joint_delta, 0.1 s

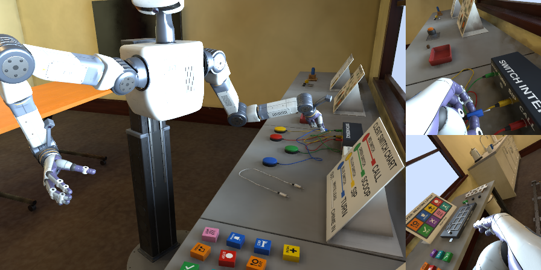R joints -24 111 -88 128 95 98 67, 208 -467 195, 81 50 -31, 52 -86 -5, 96, tips 15 -12 123, 21 106 124, 4 106 125, -13 107 122, -28 104 102. L joints -5 32 32 95 -7 -83 98, 386 695 67, 41 21 -89, 45 -89 0, 1, tips 18 -35 106, 19 -56 108, 7 -45 63, -10 -43 57, -22 -41 51. Torso joints 701. Base. Camera 1021 -786 620, -66 66 -35, 71 70 -3

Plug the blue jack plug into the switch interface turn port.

R500501500501500500500500 L504540529408536566471499t501492496i501508496m500500500r500500500l500500500 B500500500
